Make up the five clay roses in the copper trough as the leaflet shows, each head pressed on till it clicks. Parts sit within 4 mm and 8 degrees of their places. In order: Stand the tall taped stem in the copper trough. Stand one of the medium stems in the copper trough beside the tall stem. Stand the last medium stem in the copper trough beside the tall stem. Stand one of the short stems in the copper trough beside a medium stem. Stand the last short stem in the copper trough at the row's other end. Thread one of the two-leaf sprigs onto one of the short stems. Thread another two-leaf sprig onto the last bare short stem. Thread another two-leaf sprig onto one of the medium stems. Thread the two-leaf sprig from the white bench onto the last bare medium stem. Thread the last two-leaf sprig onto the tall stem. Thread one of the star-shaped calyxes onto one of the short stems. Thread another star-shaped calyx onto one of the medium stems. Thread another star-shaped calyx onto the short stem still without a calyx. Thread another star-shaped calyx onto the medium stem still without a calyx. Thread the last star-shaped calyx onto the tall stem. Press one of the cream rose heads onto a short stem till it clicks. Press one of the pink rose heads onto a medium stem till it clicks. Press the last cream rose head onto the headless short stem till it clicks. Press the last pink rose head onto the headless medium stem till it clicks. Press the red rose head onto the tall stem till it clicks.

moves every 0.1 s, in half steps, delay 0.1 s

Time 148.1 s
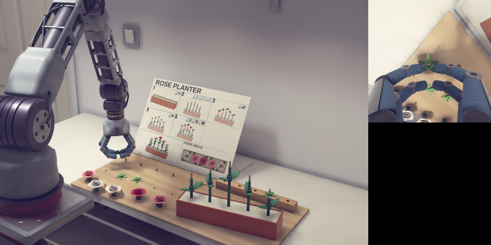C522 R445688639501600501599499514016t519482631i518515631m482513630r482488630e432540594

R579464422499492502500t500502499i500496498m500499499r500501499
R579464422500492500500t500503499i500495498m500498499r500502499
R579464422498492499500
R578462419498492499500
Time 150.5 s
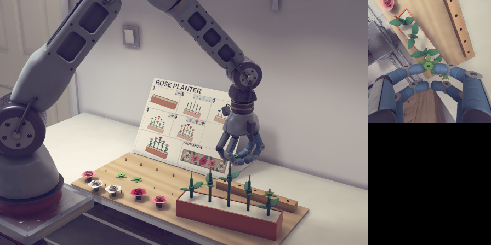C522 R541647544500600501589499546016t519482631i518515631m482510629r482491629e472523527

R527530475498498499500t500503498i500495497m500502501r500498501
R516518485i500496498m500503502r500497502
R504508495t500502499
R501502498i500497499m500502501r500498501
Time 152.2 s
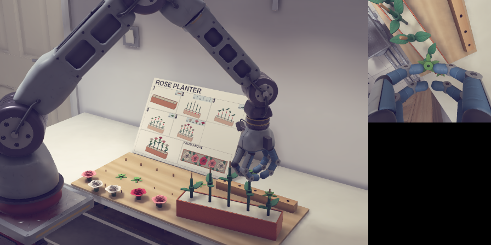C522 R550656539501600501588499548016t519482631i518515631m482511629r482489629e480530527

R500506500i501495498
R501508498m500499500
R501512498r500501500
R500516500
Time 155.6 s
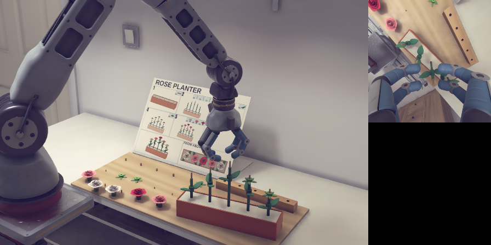C522 R528650557501600501594499535030t519477631i518523631m482524631r482476631e466519534

R422544566499514502500
R423550564502514501500
R421550563502514501500
R421550563502514501500
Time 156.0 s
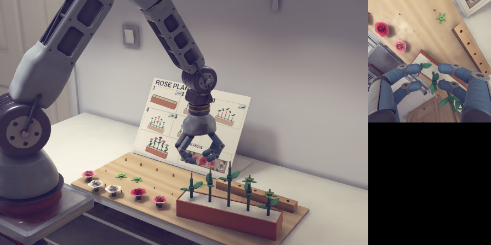C522 R512659571501600500597499525030t519477631i518523631m482524631r482476631e462519543

R423550564500514500500
R423550564500514500500
R422550566502514501500
R423550564502514501500
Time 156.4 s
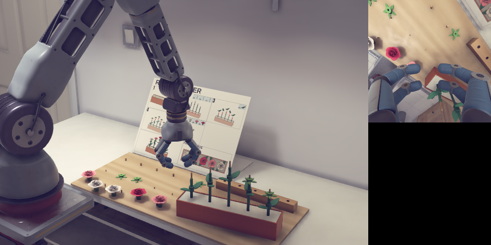C522 R496670584501600500599499515030t519477631i518523631m482524631r482476631e460523555

R423550564502514501500
R423550564502514501500
R423548564501514503500
R424548562499514502500
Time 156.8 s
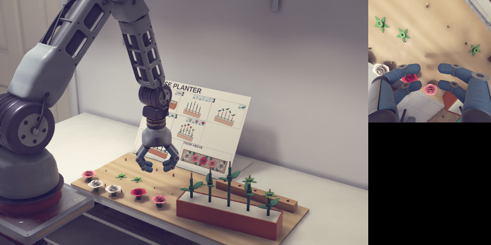C522 R482679595501600500600499506030t519477631i518523631m482524631r482476631e456528568

R426546561500512500500
R437538551502510501500
R454530538502508501500
R471520524502506501500
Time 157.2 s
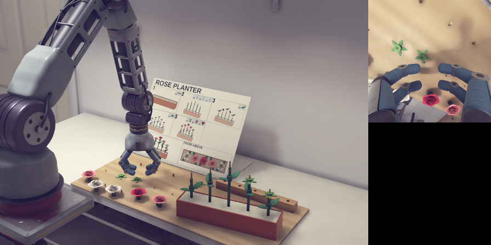C522 R466688608500600500600500497030t519477631i518523631m482524631r482476631e450535581

R482512516
hold
hold
R500500500
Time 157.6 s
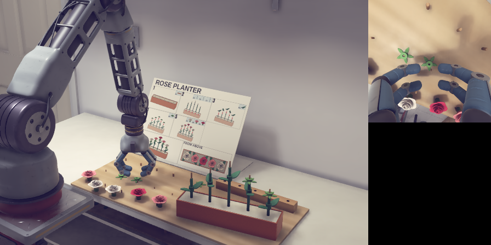C522 R463691611500600500600500495030t519477631i518523631m482524631r482476631e448538585

hold
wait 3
R500508500500502500500
R500518500
R500526500
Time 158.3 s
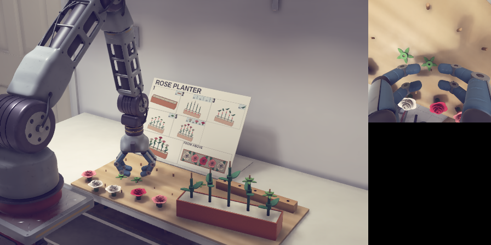C522 R463691611500600500600500494030t519477631i518523631m482524631r482476631e448538585

R498530499
R500530500
R500526500
R500516500
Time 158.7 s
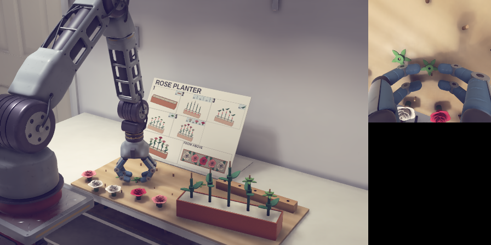C522 R463697611500600500600500494030t519477631i518523631m482524631r482476631e449543588

R498510499t500503500i500498500m500498500r500502500
R500504500498502499500t500506500i500495500m500495500r500505500
hold
Ri500495500m500495500r500505500
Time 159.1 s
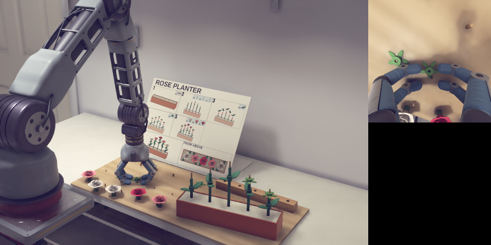C522 R463699611500600500600500494028t519478631i518522631m482524631r482477631e450544589

Ri500495500m500495500r500505500
Rt500502500m500495500r500505500
Rt500503500i500497500m500496500
Rt500503500
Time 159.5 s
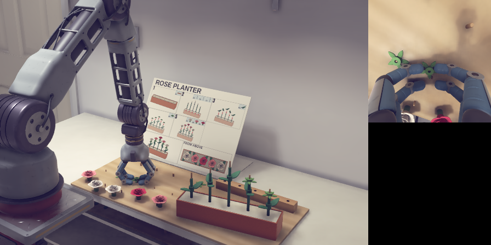C522 R463699611500600500600500493017t519482631i518516631m482517631r482484631e450545590

Rt500500499i500497499m500498499r500502499
Rt500502498i500494497m500496497r500505497
Rt500504497i500491495m500493496r500507496
hold
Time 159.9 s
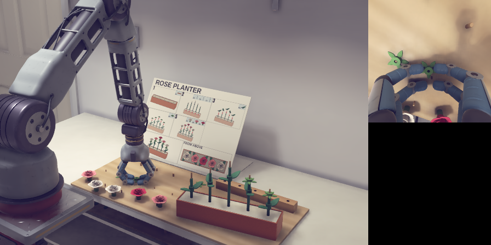C522 R463699611500600500600500493017t519482630i518515630m482512629r482489629e450545590

Rt500506498i500490496m500495499r500505499
R500500500t500507498
R500494500
R500482500t499505498i500491496m500499500r500500501
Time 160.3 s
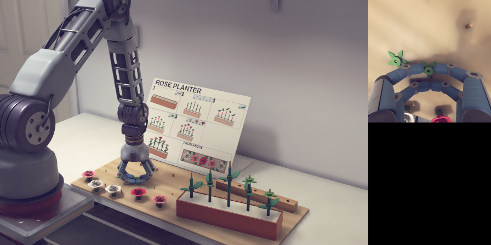C522 R463699611500600500600500493016t519483631i518515631m482507628r482494627e450545589

R501462498t499503499i500495498m500503502r500497502
R502446496500502500500t500501499i500498499m500506502r500494502
R509440489500508500500m500505502r500495502
R516444479500516500500
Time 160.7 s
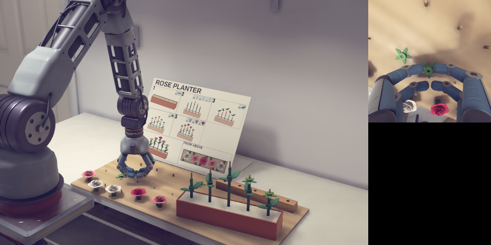C522 R463691611500600500600500492016t518482631i518515631m482511629r482490629e448539586

R528456467500526500500
R536466455500534500500
R543472449500540500500i500497499
R543472445500540500500t500503499i500496498m500499499r500501499
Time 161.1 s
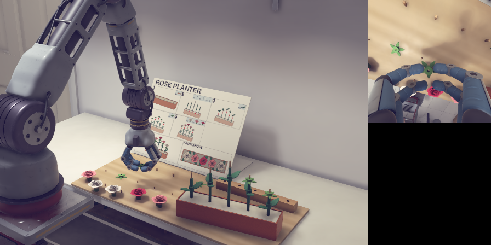C522 R469682603500600500596500473016t519482631i518515631m482513630r482488630e449531577

R545472446500540500500i500495498m500498499r500502499
R543472445497540501500
R544472447497540501500
R544472447498540499500
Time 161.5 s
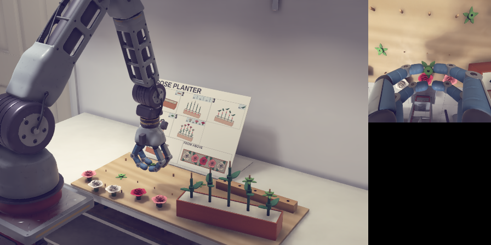C522 R478676592500600499585500447016t519482631i518515631m482511629r482490630e453526567

R544472447500540500500
R542472447500540500500
R542472447498540499500i500496498
R542472447498540499500m500501500r500499500
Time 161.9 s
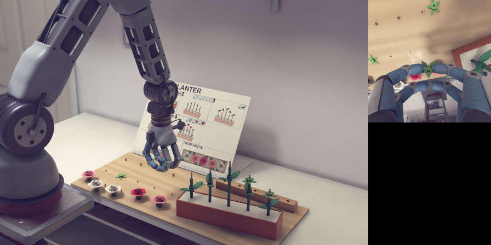C522 R487670581500600500566500425016t519482631i518515631m482511629r482490629e456522557

R544472447498540499500i500497499
R544472447500540500500t500502499m500501501
R542472447500540500500m500501501
R541474448500538500500
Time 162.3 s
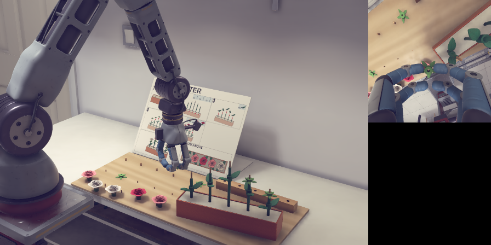C522 R496665570499600500542500409016t519482631i518515631m482512630r482489630e458518548

R535478457498532499500r500499501
R527482469498526499500i500498499
R518488480498516499500
R510494487500510500500
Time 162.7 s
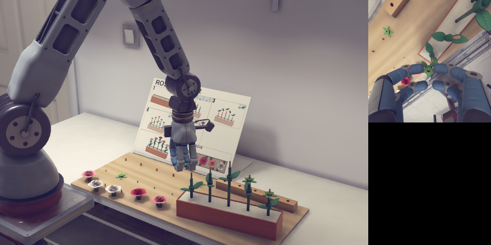C522 R502660562499600500521500402016t519482631i518515631m482512630r482488630e458516541

Rm500501500
R501498498
hold
R500500500i500497499
Ri500496498m500499499r500501499
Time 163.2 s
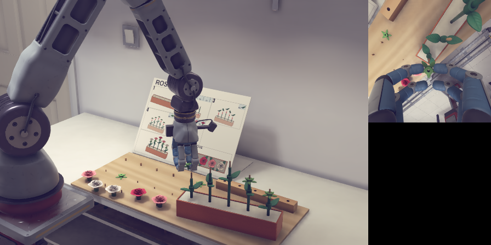C522 R503660561499600500519500402016t519482631i518515631m482513630r482488630e459516539

hold
Rt500503498
Rm500498500
Ri500495498r500501500
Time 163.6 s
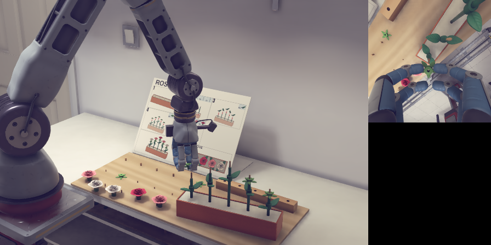C522 R503660561499600500519500402016t519482631i518515631m482512629r482489630e459516539

hold
hold
R502504501i500496498
R504506500t500502499m500501500r500499500
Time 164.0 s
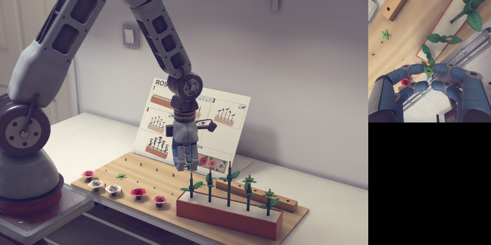C522 R503660561499600500519500402016t519482631i518515631m482511629r482490630e459516539

R508510501i500497498
R508512501502500501500m500502500
R508514501
R506512501
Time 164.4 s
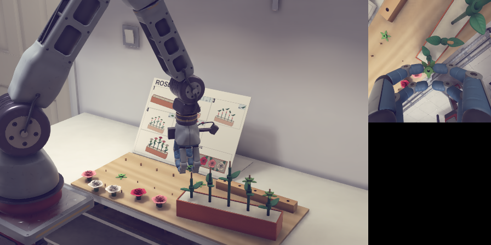C522 R504662561499600500519500402016t519482631i518515631m482512630r482489630e461517540

R504510502i499496498m500499500
R500508500t500503499i499495498m500498500r500501500
R498508499
R496510498
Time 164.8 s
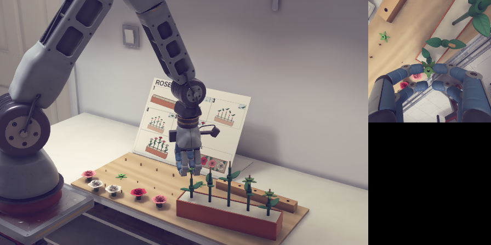C522 R505664561499600500519501402016t519482631i518515631m482511630r482489630e463519541

R498512499
R500514500i499496498m500501500r500499500
R502516501t500502498i499497498
R500518500i499497499
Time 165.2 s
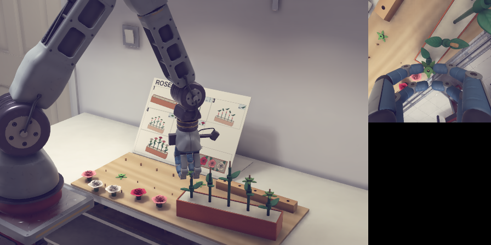C522 R505667561499600500519501402016t519482631i518515631m482511630r482489630e464520541

R500514500t500502499i499497499m500501501
R500510500m500501500
Ri499496498m500499500
Ri499496498
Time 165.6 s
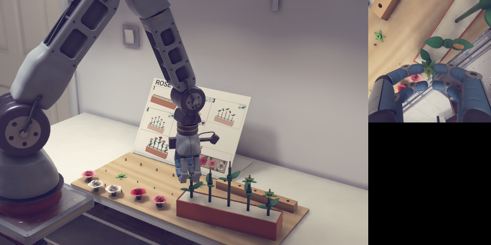C522 R505669561499600500519501402016t519482631i518515631m482512630r482489630e466522542

R500500500i499496498m500499500
hold
Ri499497498m500501500
hold
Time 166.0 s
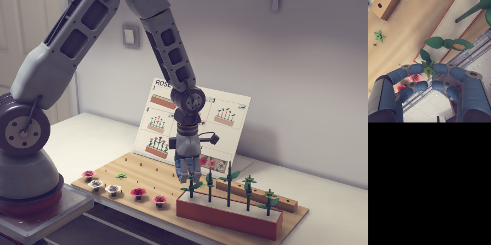C522 R505669561499600500519501402016t519482631i518515631m482511630r482489630e466522542

Rt500502499i500498499
Rt500501500i500499500
Rt500499500i500501500
Rr500499500
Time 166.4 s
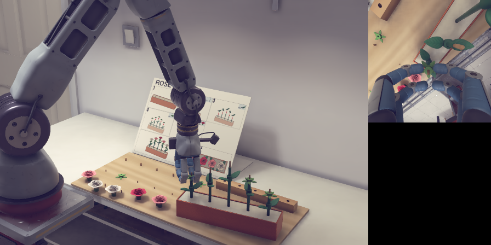C522 R505669561499600500519501402016t519482631i518515631m482512630r482489630e466522542

Rt500498500i500501500m500501500r500498500
Rt500497500i500504500m500506501r500493501
Rt500495500i500507500m500510501r500490501
Rt500497499
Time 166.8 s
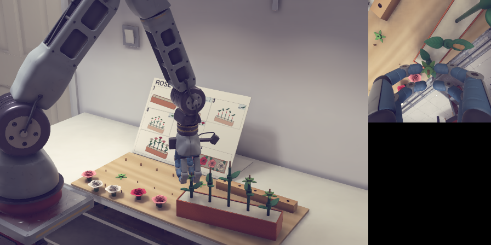C522 R505669561499600500519501402022t519479632i518517631m482515630r482484630e466522542

R500498500
R500486500r500498500
R499470502t500501500i500500499
R490454508500496500500t500499500i500501499m500502500r500498500
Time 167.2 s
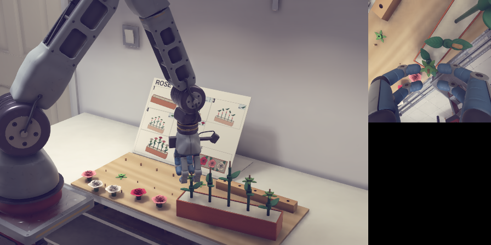C522 R505668561499600500519501402029t519477631i518522631m482522631r482478631e466521542

R477446521500492500500
R463460534500488500500r500499500
R451486546500482500500
R439518556500478500500
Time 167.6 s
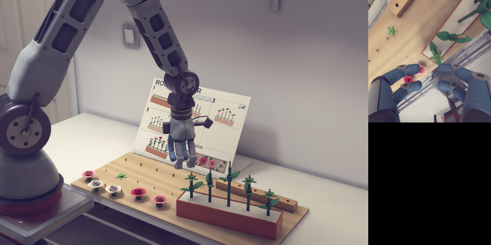C522 R500659566499600500525501403031t519476630i518523630m482524631r482477631e457516541

R431536565500474500500
R426546567499474502500
R423546568500474500500
R425546569502472501500
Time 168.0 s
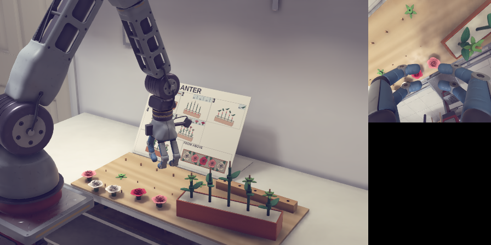C522 R485666579499600499542500409031t519476631i518523630m482524631r482477631e454517551

R425546569502472501500
R425546569502472501500
R425546569500474500500
R425548569500474500500
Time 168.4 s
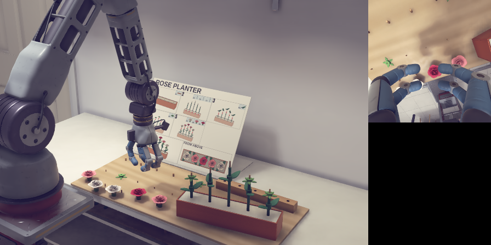C522 R472674592499600500557500418031t519476631i518523630m482524631r482477631e450523566

R425546569502472501500
R426544567502472501500
R429544564502474501500
R440538554500480500500
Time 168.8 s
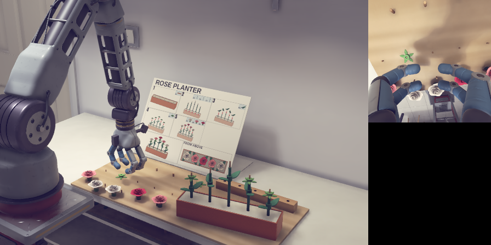C522 R457684606500600499572500430031t519476631i518523630m482524631r482477631e442531580

R454528543500484500500
R471516526502490501500
R482510516502494501500
hold
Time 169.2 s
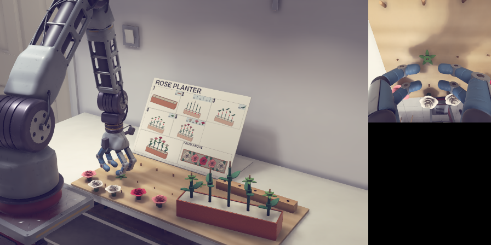C522 R446690615500600499580500440031t519476631i518523630m482524631r482477631e436536589

R498502504
hold
hold
hold
hold
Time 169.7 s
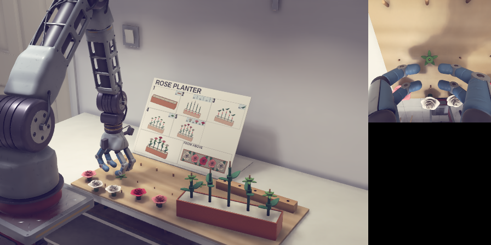C522 R446691616500600500580500440031t519476631i518523630m482524631r482477631e436537590

hold
R500508500
R502518501
R502528501
R502530501501498498500
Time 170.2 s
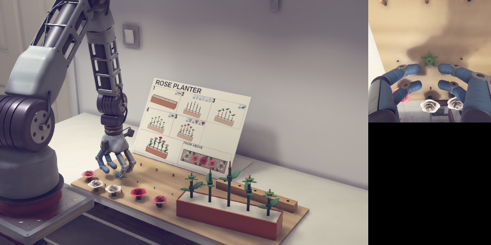C522 R446693616500600500580500440031t519476631i518523630m482524631r482477631e436538591

R500530500
R500524500
R500516500
R500508500t500503500i500499500m500498500r500502500
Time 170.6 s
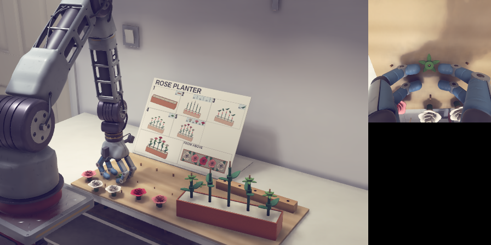C522 R446698616500600500581500441031t519476631i518523630m482524631r482477631e437543594

Rt500506500i500495500m500495500r500505500
R500502500500502500500r500505500
Ri500495500m500495500r500505500
Rt500502500i500495500m500495500r500505500
